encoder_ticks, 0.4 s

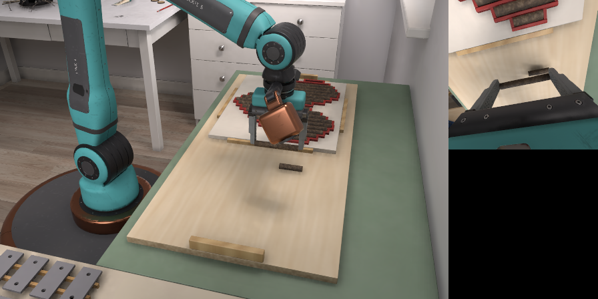R joints 30 -2 115 0 66 79, 536 -281 80, 0 0 -100, 94 -33 0, 101. Camera 372 -1155 603, 4 85 -52, 100 -6 -2
2395,2031,3361,2046,2798,2949,101

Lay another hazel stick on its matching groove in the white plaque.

2252,2029,3362,2052,2797,3090,91
